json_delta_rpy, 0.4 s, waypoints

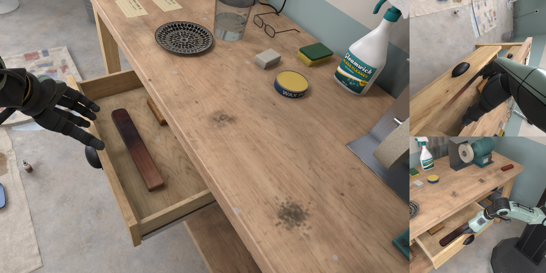R 407 -294 176, -32 -62 -71, 92 -1 -40, 115, tips 19 -13 148, 27 125 149, 5 126 150, -16 126 145. Camera -45 -263 671, 51 -39 -77, -50 -86 10

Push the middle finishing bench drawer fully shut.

{"arm": {"position": {"x": 59.4, "y": 59.7, "z": -71.5}, "rotation": {"roll": -13.0, "pitch": 6.9, "yaw": 3.1}, "thumb": {"thumb_x": 0.0, "thumb_y": 0.1, "thumb_z": 0.0}, "ring": {"ring_x": 0.0, "ring_y": -0.1, "ring_z": 0.0}}}
